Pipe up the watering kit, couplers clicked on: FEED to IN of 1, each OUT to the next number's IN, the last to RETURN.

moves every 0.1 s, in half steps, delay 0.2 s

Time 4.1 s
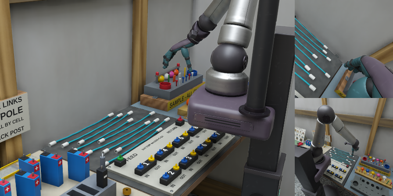C520 R536614659500600500409500541096t515488623i521606624m504606625r487607622l472604602e589500595

hold
R501494499
R501480499e499482499
R501460499e499464499
R500444500e499448499
R499438499e497444494
R499442499e497446494
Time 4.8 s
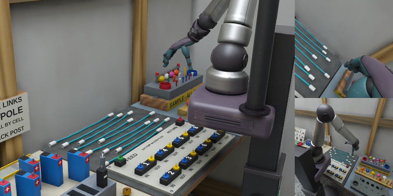C520 R536609659500600500409500541096t515488623i521606624m504606625r487607622l472604602e589495594

R500450497e500450500
R501466499e505460511
R501484499
hold
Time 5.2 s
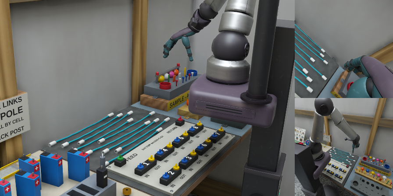C520 R536600659500600500409500541096t515488623i521606624m504606625r487607622l472604602e589488593

hold
hold
hold
B499500500
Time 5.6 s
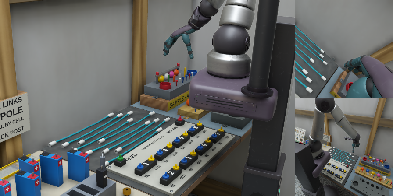C520 R536599659500600500409500541096t515488623i521606624m504606625r487607622l472604602e590485595

B492500496
B480500490
B465500483
B451500478
